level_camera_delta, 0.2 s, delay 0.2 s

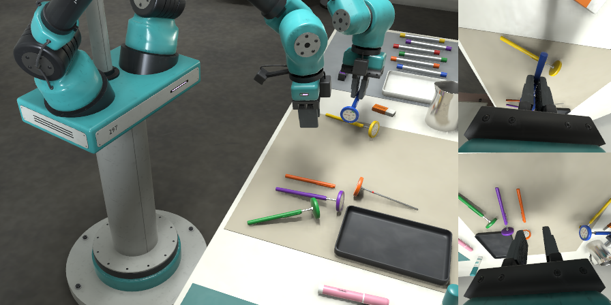R 178 596 937, 17 99 1, 22 -5 97, 30. L 329 643 1128, -5 98 -17, 91 -3 -41, 8. Camera 750, 0 59 80, 100 -1 0

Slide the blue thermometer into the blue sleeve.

R464504446496519507500 L488508488497466497492
